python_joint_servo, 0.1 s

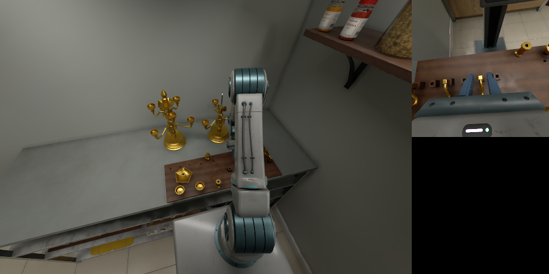R joints 14 47 -6 106 -6 63 -13, 395 -152 86, -60 3 -80, 4 100 0, 30. Torso joints 604. Base. Camera 0 132 783, 65 -16 -75, -24 -97 0
arm.servo_j([0.242, 0.817, -0.108, 1.851, -0.111, 1.105, -0.220])
arm.gripper.move(0.030)
torso.move(0.604)
base.move(0.000, 0.000, 0.000)

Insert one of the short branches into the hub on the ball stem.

arm.servo_j([0.239, 0.839, -0.105, 1.860, -0.125, 1.067, -0.230])
